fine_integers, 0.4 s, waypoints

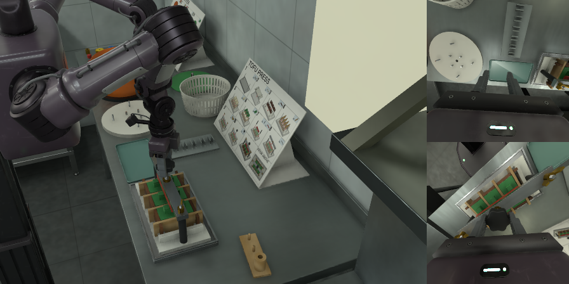R 345 -60 192, 0 0 -100, 52 85 0, 48. L 409 320 231, 0 0 -100, 0 -100 0, 40. Base. Camera 124 -1076 1008, 28 77 -58, 94 -35 -2
34503,-6003,19203,8546,30214,41,4844,40941,32044,23124,31411,-38,6,4002,0,0,0

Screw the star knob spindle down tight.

34481,-6016,19262,20446,23814,-4,3921,40918,32035,23134,31416,-37,6,4002,-3,-4,1
